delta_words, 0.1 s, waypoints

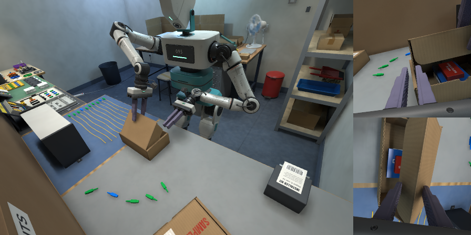R -263 508 694, -25 92 -30, -58 -39 -71, 45. L -107 534 644, -66 23 -71, -72 6 69, 16. Base. Camera 660, -6 60 79, 99 11 0

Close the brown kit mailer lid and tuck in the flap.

R right 12 down 24 near 1 tipaway 1 tipright 2 open 5 L right 4 up 1 away 3 tipaway 0 B500500500
